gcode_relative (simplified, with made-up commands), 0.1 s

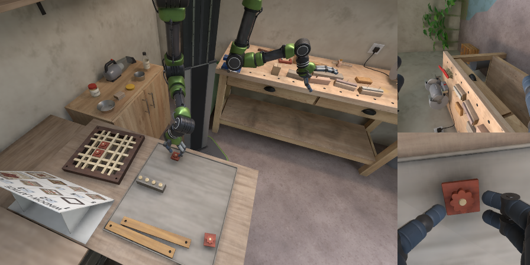R 286 -338 61, 6 5 -100, 76 65 8, 39, tips 0 -28 145, 12 28 146, -12 28 146. L 402 521 317, 66 62 -42, -31 -28 -91, 126, tips 0 75 145, 12 -74 147, -12 -74 147. Base. Camera 835 -545 882, -56 35 -75, 49 87 4

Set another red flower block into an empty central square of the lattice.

T1 G91 G1 X-0.2 Y-0.1 Z-1.1
